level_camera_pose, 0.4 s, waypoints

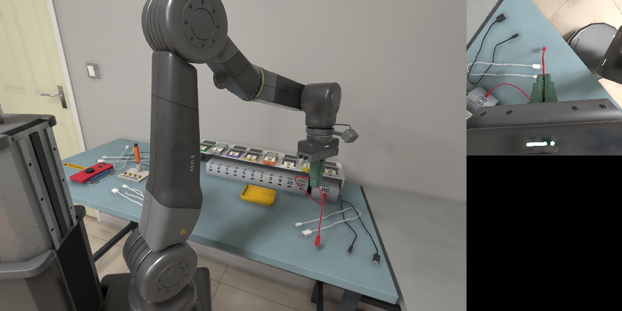R 243 299 533, 8 99 -13, -85 0 -53, 2. Base. Camera 505, 2 40 92, 100 -5 0
R561575383508599487415500447002 B500500500

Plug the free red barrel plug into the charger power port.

R534601396510599488422500437000
